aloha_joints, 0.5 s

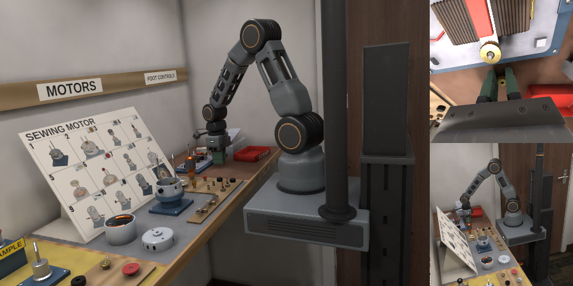R joints 20 16 125 0 39 -22, 401 -126 878, 0 0 -100, 3 -100 0, 18. Torso joints 452. Base. Camera -159 949 1230, 46 -86 -23, -89 -45 -10
[0.353, 0.288, 2.174, -0.003, 0.676, -0.383, 0.19, 0.452, 0.000, 0.000, 0.000]

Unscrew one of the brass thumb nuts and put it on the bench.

[0.350, 0.299, 2.176, -0.003, 0.664, -0.380, 0.35, 0.452, 0.000, 0.000, 0.000]
